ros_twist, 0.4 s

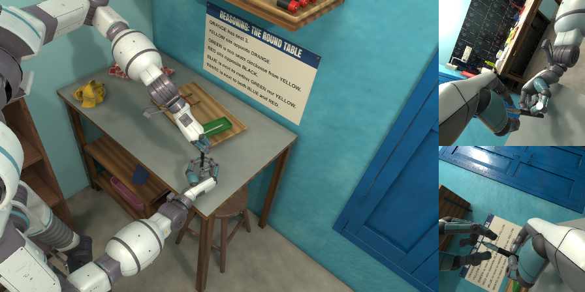R 570 193 105, 13 96 25, 99 -14 2, 0, tips 25 43 134, 27 68 136, 8 56 79. L 564 190 178, 47 9 -88, -36 93 -9, 19, tips 21 -31 153, 23 -85 155, 9 -55 91. Base. Camera 368 -681 1110, 20 67 -72, 98 -20 8

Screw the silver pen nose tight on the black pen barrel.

right_twist: {linear: {x: 0.000, y: 0.000, z: 0.000}, angular: {x: 0.00, y: 0.00, z: 0.00}}
right_gripper: {position: 0.000}
right_thumb: {thumb_x: 0.000, thumb_y: 0.000, thumb_z: 0.000}
right_index: {index_x: 0.000, index_y: 0.000, index_z: 0.000}
right_middle: {middle_x: 0.000, middle_y: 0.000, middle_z: 0.000}
left_twist: {linear: {x: 0.007, y: 0.005, z: -0.008}, angular: {x: -0.34, y: 0.73, z: 0.95}}
left_gripper: {position: 0.019}
left_thumb: {thumb_x: 0.000, thumb_y: 0.000, thumb_z: 0.000}
left_index: {index_x: 0.000, index_y: 0.000, index_z: 0.000}
left_middle: {middle_x: 0.000, middle_y: 0.000, middle_z: 0.000}
cmd_vel: {linear: {x: 0.000, y: 0.000}, angular: {z: 0.000}}
